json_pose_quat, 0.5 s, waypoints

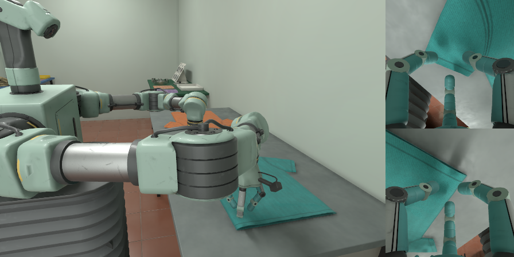R 560 -149 50, -1 0 -100, -100 1 1, 32, tips 0 -27 145, 20 11 144, -20 11 144. L 492 142 49, -1 0 -100, 100 -1 -1, 43, tips 0 30 146, 25 -15 146, -25 -14 146. Base. Camera 293 -645 473, 22 92 -32, 97 -23 2
{"right": {"position": [0.560, -0.149, 0.050], "rotation": [0.002, 0.705, -0.709, -0.002], "gripper": 0.032, "thumb": [0.000, -0.027, 0.145], "index": [0.020, 0.011, 0.144], "middle": [-0.020, 0.011, 0.144]}, "left": {"position": [0.492, 0.142, 0.049], "rotation": [0.002, -0.710, -0.705, 0.002], "gripper": 0.043, "thumb": [0.000, 0.030, 0.146], "index": [0.025, -0.015, 0.146], "middle": [-0.025, -0.014, 0.146]}, "base": [0.000, 0.000, 0.000]}

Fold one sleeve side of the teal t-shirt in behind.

{"right": {"position": [0.559, -0.149, 0.051], "gripper": 0.046, "thumb": [0.000, -0.031, 0.146], "index": [0.026, 0.015, 0.146], "middle": [-0.026, 0.015, 0.146]}, "left": {"position": [0.491, 0.141, 0.050], "gripper": 0.045, "thumb": [0.000, 0.031, 0.147], "index": [0.026, -0.016, 0.146], "middle": [-0.026, -0.016, 0.146]}}
